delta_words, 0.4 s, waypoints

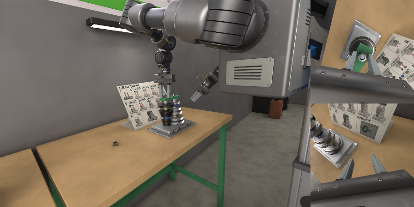R 258 225 1087, -71 71 1, 0 0 100, 51. L 48 150 871, 0 100 0, -86 0 51, 34. Base. Camera 358, -1 22 98, 100 6 0

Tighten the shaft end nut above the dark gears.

R left 1 near 1 L right 0 ccw 19 close 34 B500500500
